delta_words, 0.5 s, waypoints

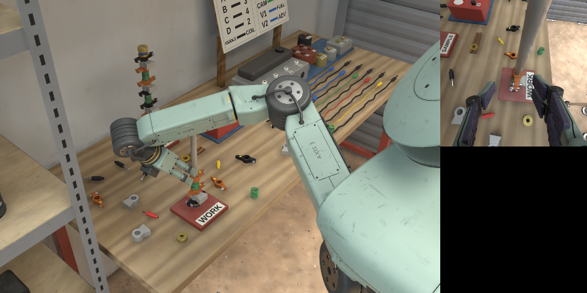R -107 782 913, 40 79 46, 81 -6 -59, 64. Base. Camera 1674, 0 61 79, 100 0 0

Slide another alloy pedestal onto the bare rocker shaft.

R left 15 down 21 near 34 ccw 34 tipleft 2 B500500500
